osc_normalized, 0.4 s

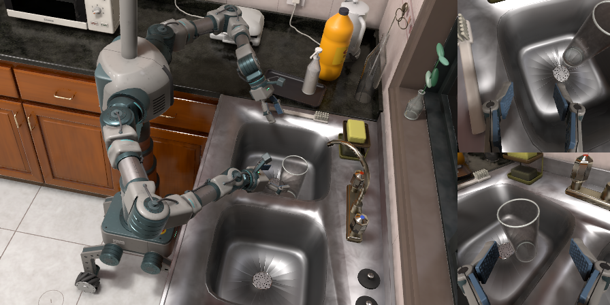R 541 -149 68, 68 60 -41, 66 -75 1, 96. L 498 153 68, 60 -26 -75, -35 -93 5, 59. Base. Camera 468 -1264 1325, -6 68 -73, 98 18 8

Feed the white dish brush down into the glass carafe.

[-0.036, 0.171, -0.087, 0.001, 0.012, 0.027, -1.00, -0.148, 0.431, 0.031, 0.100, 0.232, 0.344, 0.08, 0.000, 0.000, 0.000]
